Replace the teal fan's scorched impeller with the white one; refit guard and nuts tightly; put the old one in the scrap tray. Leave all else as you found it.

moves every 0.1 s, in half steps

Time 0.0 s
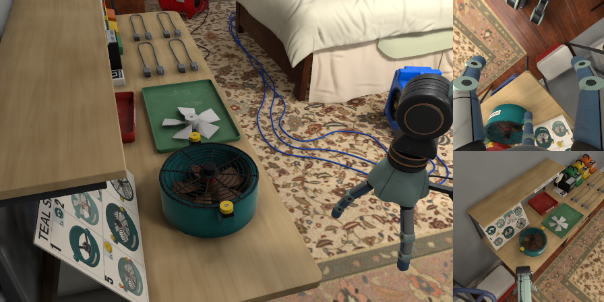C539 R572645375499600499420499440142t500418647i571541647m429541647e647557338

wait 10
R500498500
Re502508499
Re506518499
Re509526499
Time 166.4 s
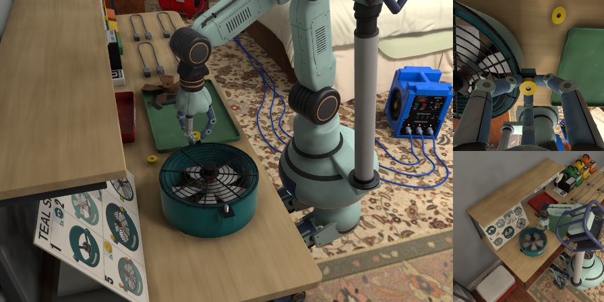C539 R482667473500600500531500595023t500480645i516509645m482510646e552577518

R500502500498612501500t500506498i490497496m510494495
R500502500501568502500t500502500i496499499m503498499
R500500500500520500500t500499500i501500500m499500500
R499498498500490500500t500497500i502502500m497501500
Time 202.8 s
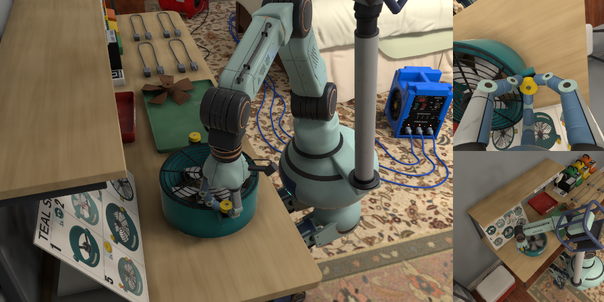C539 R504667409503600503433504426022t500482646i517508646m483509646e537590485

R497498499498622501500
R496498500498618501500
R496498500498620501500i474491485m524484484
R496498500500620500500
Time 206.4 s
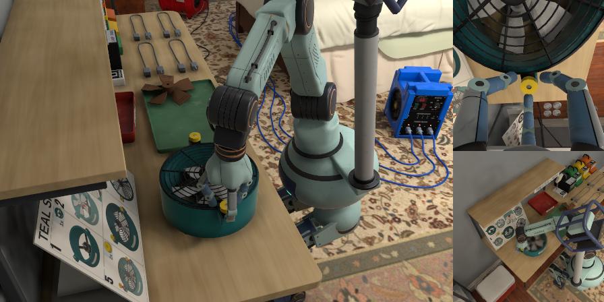C539 R503667409497600501594504465043t500470646i526515646m474515646e539589487

R500500500502382499500
R500500500502384499500t500504500i497498500m504498500
R500500500500384500500t500504500i497498500m504498500
R500500500500392500500t500504500i497498500m504498500
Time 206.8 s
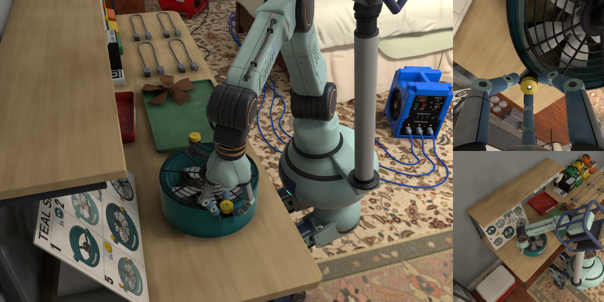C539 R503667409497600498580504559034t500475646i522513646m479512646e539588489

R500500500500432500500t500504500i497498500m504498500
R500500500500474500500t500504500i497498500m504498500
Rt500504500i497498500m499500500
Rt500504501i497498501m499500500
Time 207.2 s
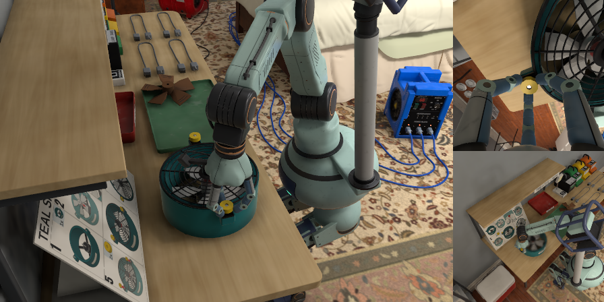C539 R503667409497600497559504581027t500480646i519511646m481511647e539588489

R498500501500508500500t500499500i496498500
R500500500500550500500t500506497i493496496m510495496
R500502500500594500500t500513493i485491491m518490491
R502500499500614500500t500517491i481490488m521488488
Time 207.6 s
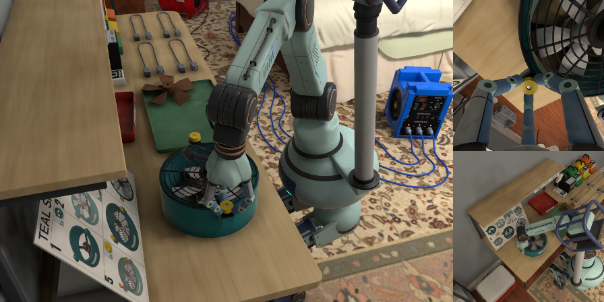C539 R503667409497600498584504555024t500481646i518508646m482511646e539588489

R502500499498618501500t500518491i478490487m521486487
R500500500498620501500t500519490i476490486m523485486
R500498500500622500500t500520490i474490485m523483485
R501498497500620500500i474491485
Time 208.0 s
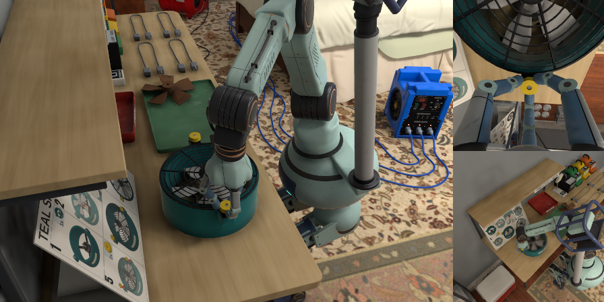C539 R503667409497600501595504470022t500482646i518507645m484511646e539589487

R501498497498620501500m522482485
R501498497498620501500
R501498497500622500500
R498498497500620500500
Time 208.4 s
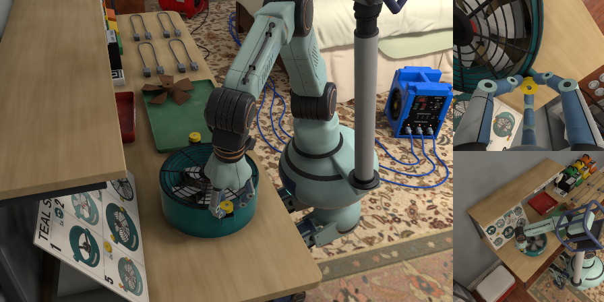C539 R503667409499600504537504407022t500482646i518507645m484510646e538590485

R498498497498620501500t500520489i474493485m522482485
R498498497498618501500
R498498497498620501500
R496498498498620501500
